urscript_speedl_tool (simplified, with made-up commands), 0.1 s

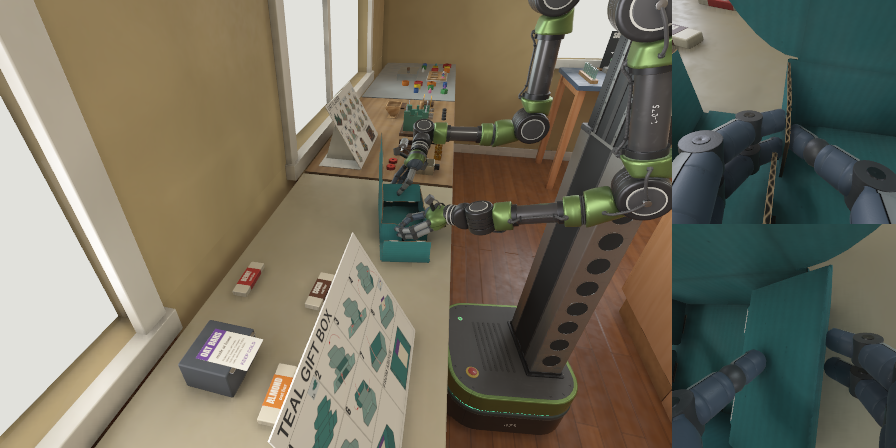R 199 630 1117, -50 78 -37, -14 35 93, 42, tips 0 -22 144, 12 37 146, -12 37 147. L 178 651 911, -92 40 3, 3 -1 100, 0, tips 0 8 144, 12 -5 146, -12 -6 146. Base. Camera 1554, -2 57 82, 100 3 0

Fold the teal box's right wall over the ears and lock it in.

right: speedl(in_tool([0.012, -0.002, 0.033, -0.57, 0.16, -0.02]), a=5)
right: rq_move(202)
right: set_thumb([0.000, 0.012, 0.001])
right: set_index([0.000, 0.000, 0.000])
right: set_middle([0.000, 0.000, 0.000])
left: speedl(in_tool([0.000, 0.000, -0.004, 0.00, 0.00, 0.00]), a=5)
left: rq_move(255)
left: set_thumb([0.000, 0.000, 0.000])
left: set_index([0.000, 0.000, 0.000])
left: set_middle([0.000, 0.000, 0.000])
set_base([0.000, 0.000, 0.00])
